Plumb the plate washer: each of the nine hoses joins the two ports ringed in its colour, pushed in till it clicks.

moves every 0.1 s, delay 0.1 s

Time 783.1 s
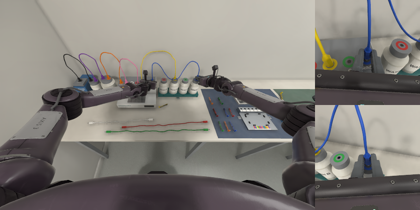C551 R574623416469541586594500534014e609565287 L489629414523542588597500475015e420568306 E500552

hold
hold
hold
R499511498 L499508499498500500500
R499515498497500499500 L499512499497500501500
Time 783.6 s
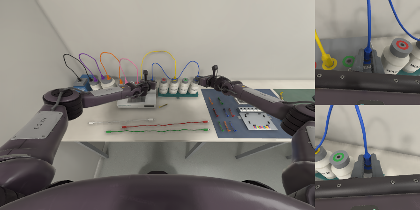C551 R574623416469542585594500535014e608565287 L489630414523542588597500475015e420568306 E500552

R499519498496500499500 L499516498
R499522498494500498500 L499519498496500501500
R499526498 L499523498495500502500
R499529498 L499525498494501502500
R500529498493499498500 L499525498
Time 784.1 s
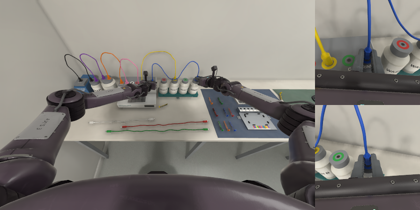C551 R574624418469541586594499534014e607567290 L489631416523541588597499475015e422570308 E500552

hold
hold
hold
hold
hold
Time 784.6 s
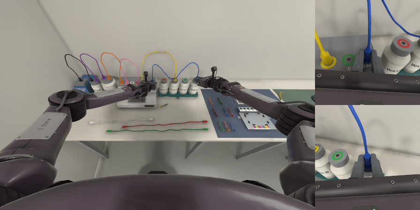C550 R574625418469541585594500535014e607567291 L489632416523541588597499475015e423570308 E500552

hold
R499519498495500499500
R499515498
R499515499491500497500
R498515500487500495500
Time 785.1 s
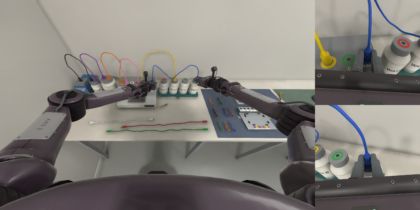C551 R574625418469541586594500534014e607567290 L489632416523541588597499475015e422570308 E500552

R498516500489500496500
R499516499494499498500
R499516498500499500500
R499516497504500502500
R500516497507500503500e501511496
